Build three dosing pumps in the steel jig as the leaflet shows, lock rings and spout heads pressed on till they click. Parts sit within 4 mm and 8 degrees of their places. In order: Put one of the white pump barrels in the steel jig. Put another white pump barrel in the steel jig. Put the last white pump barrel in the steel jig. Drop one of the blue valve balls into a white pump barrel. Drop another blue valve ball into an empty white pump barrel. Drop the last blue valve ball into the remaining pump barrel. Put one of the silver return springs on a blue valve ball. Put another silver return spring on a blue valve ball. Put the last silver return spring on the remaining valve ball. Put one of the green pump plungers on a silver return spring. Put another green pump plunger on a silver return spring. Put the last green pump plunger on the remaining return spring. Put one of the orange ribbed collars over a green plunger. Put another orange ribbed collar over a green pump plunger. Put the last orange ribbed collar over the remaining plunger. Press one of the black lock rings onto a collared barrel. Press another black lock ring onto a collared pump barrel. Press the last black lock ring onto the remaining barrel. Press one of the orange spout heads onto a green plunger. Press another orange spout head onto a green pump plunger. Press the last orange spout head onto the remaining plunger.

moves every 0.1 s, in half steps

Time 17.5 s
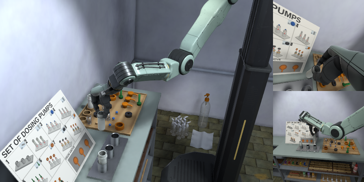C530 R472675505500600500430499571014t519532648i521576650m509554576r486551568e556630547

R543510408498494499500
R538512419498494499500
R532514434500494500500
R521516456
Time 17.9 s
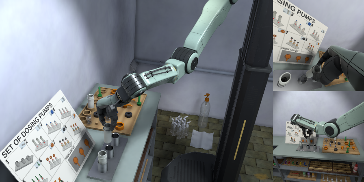C530 R480678488500600501427499568014t519532648i521576650m509554576r486551568e559623537

R511516474t503515497m500500499r500501500
R505508489
R501502498
hold
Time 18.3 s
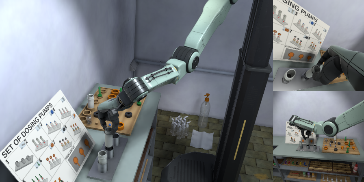C530 R481680486500600501427499568014t520532649i521576650m509554576r486552568e559621535

hold
R500506500497500498500
R503514500
R502520501498500499500
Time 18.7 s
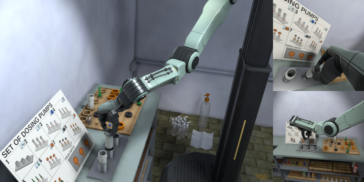C530 R481682486501600499427501568014t520532649i521576650m509554576r486552568e559622536

R500526500
R500538500
R500544500
R500538500
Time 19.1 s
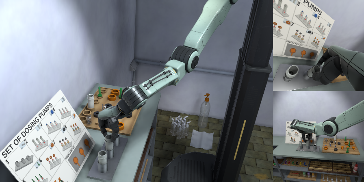C530 R481690486501600499427502568014t520532649i521576650m509554576r486552568e559621535

R500526500
R500512500
hold
hold
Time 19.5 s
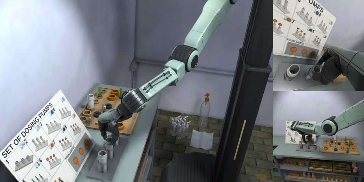C530 R481693486501600499427502568014t520532649i521576650m509554576r486552568e558620535

R502500501t501512497i502489497
R500502500t500504499i500496499
R500502500t500499500i500501500
hold
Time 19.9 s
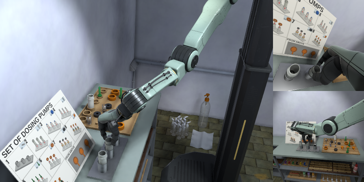C530 R481693486501600499427502568017t519530649i520578650m509554576r486552568e558620535

Rt500499500
R500496500i500501500
R500480503t500497500i499503500
R497460510500502500500t501494500i499508500m500499504r500499503
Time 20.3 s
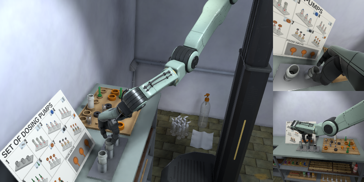C530 R481690486501600499427502568020t519528649i520580650m509554576r486552568e559621535

R489450529t500492500i499510500m500499507r500499506
R481448550500504500500t500492500i500510500m499500507r500499506
R474458575500506500500t500495500m499500507r500499506
R468468590t500498500m500500507r500499505
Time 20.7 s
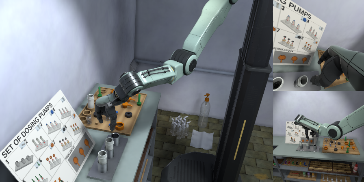C530 R476680498501600498429502571033t520520649i520591650m508553585r486550575e559628542

R465478598503504500500r500498505
R464484602503506500500m500500503
R462490601502506501500
R464494599502506501500
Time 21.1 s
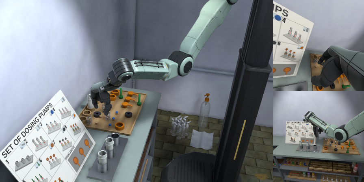C530 R468677520500600499432501573034t520519649i520592650m508552589r486548579e557635554

R465498600503506500500
R466502599503506500500
R465506598502506501500
R465508598502506501500
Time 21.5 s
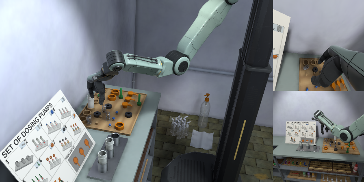C530 R461677542501600499435501576034t520519649i520592650m508552589r486548579e555639565

R465512598502506501500
R465516598
R466520596500504500500
R467524592500506500500
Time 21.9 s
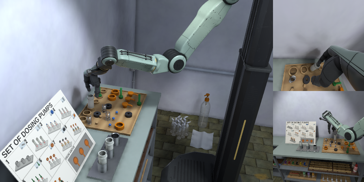C530 R453681564501600499438501578034t520519649i520592650m508552589r486548579e553641574

R472530578502506501500
R479532561
R488530538500502503500
R494524518
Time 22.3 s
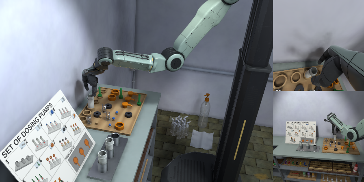C530 R449688575500600499440501580034t520520649i520592650m508552589r486548579e552642580

R498514506
hold
hold
hold
R500512500t500504500i500496500
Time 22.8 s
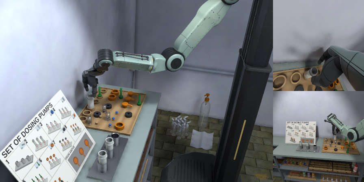C530 R449689576500600500440500580034t520520649i520592650m508552589r486548579e552642580

R500524500t500505500i500494500
R500524500t500505500i500494500
R500518500t500504500i500494500
R500512500t500504500i500494500
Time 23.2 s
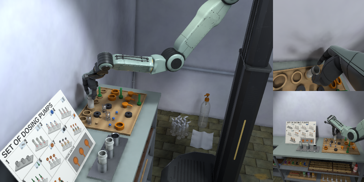C530 R449694576500600500440500580025t520525649i520585650m508552589r486548579e552642581

R501508498t499504500i500493500
Rt500504500i501493500
Rt500505500i501493500
Rt500505500i501493500
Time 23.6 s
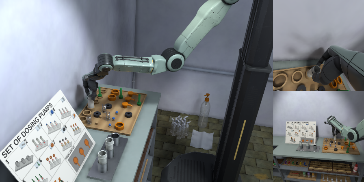C530 R449695576500600500440500580017t519529649i521577651m508552589r486548579e552642580

Rt500503499i500496499
Rt501508498i501491497m500500498r500501498
Rt501514496i502486495m500500496r500500496
Rt501516496i502485495
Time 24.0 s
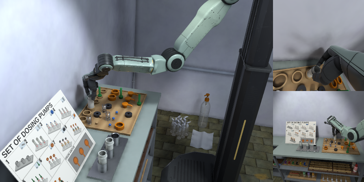C530 R449695576500600500440500580015t519530649i521575650m508553587r486549577e552642580

Rt501517496i502485495m500500496r500500497
Rt502516496m500500496r500500497
Rm500500496r500500497
R500496500m500500496r500501497
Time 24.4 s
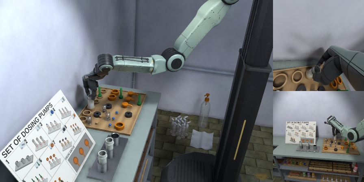C530 R449695576500600500440500580014t519531648i521575650m508553582r486548573e552642580

R500480500m500500496r500501497
R501462498
R509452484500498500500m500500497r500501497
R520452465500496500500
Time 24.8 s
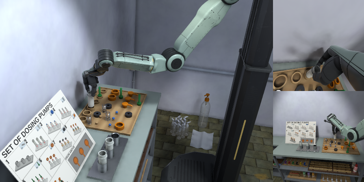C530 R449689575500600500440500580014t519531648i521575650m508553578r486549570e553642580

R532456442501496498500m500501498r500501498
R540460423501494498500
R543466415501494498500
R547474413500494500500
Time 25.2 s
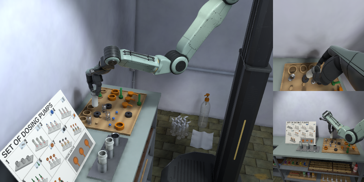C530 R458679559500600500436500577015t519531648i521575650m508554576r486551568e556643574

R545478412498494499500
R545482412500494497500
R545484412501494498500
R547488410500494500500
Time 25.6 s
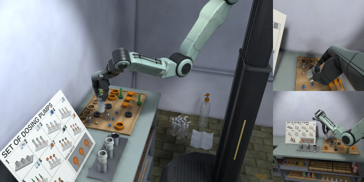C530 R468675540500600501433499574015t519531648i521575650m508554576r486551568e560642566

R548490409498492499500
R548494412498492499500
R547500413498494499500
R545506416498494499500
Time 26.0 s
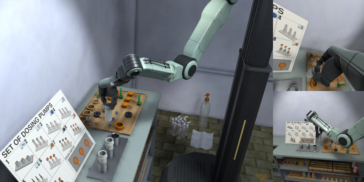C530 R478673520499600500429500570015t519531648i521575650m508554576r486551568e564641557

R537514428
R529522445501496498500
R517524466
R509522484
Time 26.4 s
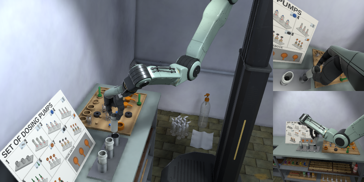C530 R485678507500600501427499568015t519531648i521575650m508554576r486551568e567639551

R503512495
hold
hold
R502504501496500499500
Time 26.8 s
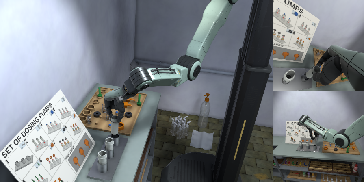C530 R485679506500600501427500568015t519531648i521575650m508554576r486551568e567639551

R502508501492500497500
R500508503
R499508502
R500518500
